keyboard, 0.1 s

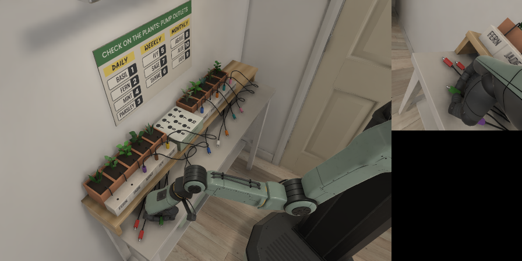R -123 887 409, 0 100 0, -100 0 -2, 1, tips 22 40 127, 25 68 129, 8 52 88, -14 49 78. Base. Camera 884, 0 72 70, 100 0 0

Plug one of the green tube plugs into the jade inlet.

> r1 x1 thumb 0 0 2 index -1 1 1 middle 0 0 -2 ring 0 0 -1
